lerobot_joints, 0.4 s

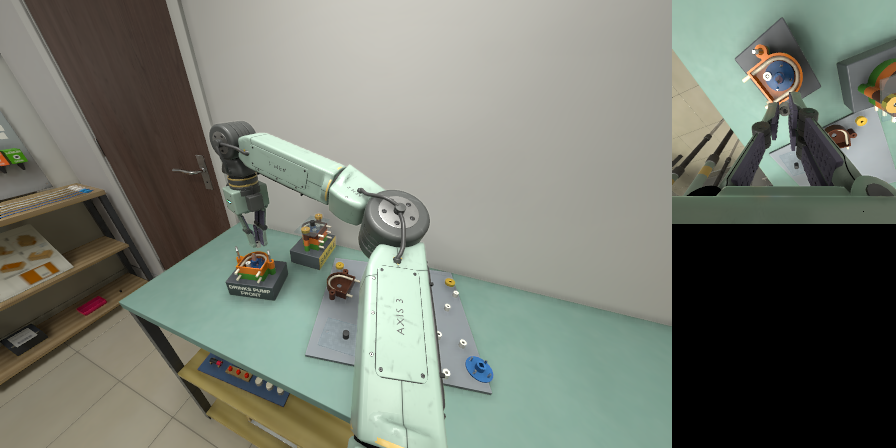R joints -5 113 -80 76 -69 105 18, 608 407 978, -1 -1 -100, 92 -38 -1, 11. Torso joints 561. Base. Camera 239 34 1314, 79 32 -52, 37 -93 0
{"j1.pos": -5.4, "j2.pos": 112.7, "j3.pos": -80.3, "j4.pos": 75.8, "j5.pos": -69.3, "j6.pos": 104.5, "j7.pos": 18.2, "grip.pos": 9, "t1.pos": 561.1, "forward.pos": 0.0, "left.pos": 0.0, "turn_left.pos": 0.0}

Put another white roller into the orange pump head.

{"j1.pos": -11.7, "j2.pos": 109.6, "j3.pos": -83.8, "j4.pos": 69.3, "j5.pos": -73.3, "j6.pos": 102.4, "j7.pos": 9.7, "grip.pos": 7, "t1.pos": 561.1, "forward.pos": 0.0, "left.pos": 0.0, "turn_left.pos": 0.0}
